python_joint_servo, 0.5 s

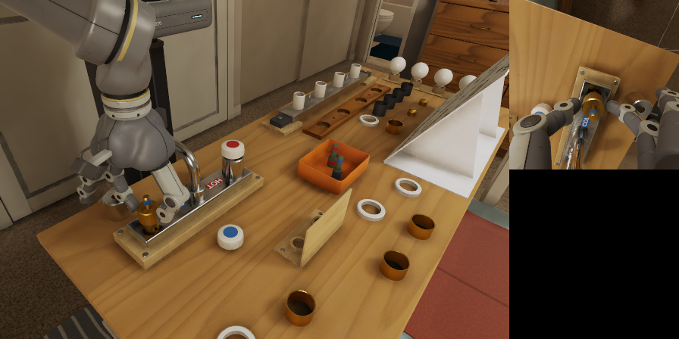R joints 79 85 81 90 -114 97 144, 560 -347 78, 0 0 -100, -96 -28 0, 42, tips 0 -34 176, 30 106 171, 0 31 178, -30 105 171. Torso joints 796. Base. Camera 956 -540 468, -53 61 -60, 73 68 4
arm.servo_j([1.383, 1.481, 1.411, 1.565, -1.997, 1.693, 2.508])
arm.gripper.move(0.042)
arm.move_thumb(0.000, -0.034, 0.176)
arm.move_index(0.030, 0.106, 0.171)
arm.move_middle(0.000, 0.031, 0.178)
arm.move_ring(-0.030, 0.105, 0.171)
torso.move(0.796)
base.move(0.000, 0.000, 0.000)

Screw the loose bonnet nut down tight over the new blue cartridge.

arm.servo_j([1.329, 1.293, 1.200, 1.565, -1.689, 1.440, 1.563])
arm.gripper.move(0.044)
arm.move_thumb(0.000, -0.035, 0.176)
arm.move_index(0.030, 0.124, 0.158)
arm.move_middle(0.000, 0.032, 0.178)
arm.move_ring(-0.030, 0.124, 0.157)
torso.move(0.800)
base.move(0.000, 0.000, -0.001)
